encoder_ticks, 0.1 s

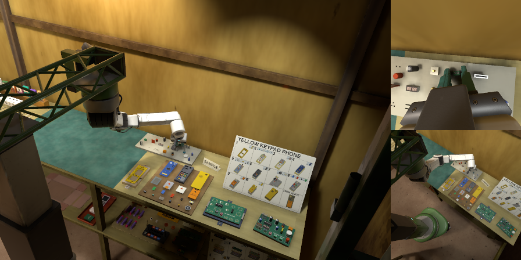R joints -35 51 87 78 -24 -71 -67, 910 -71 882, 48 16 -87, 31 -95 0, 27. Torso joints 591. Base. Camera -507 -770 2084, 76 32 -57, 43 -90 7
1647,2631,3041,2934,1778,1236,1282,27,591,0,0,2048

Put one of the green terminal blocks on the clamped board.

1648,2630,3040,2932,1779,1237,1283,11,591,0,0,2048
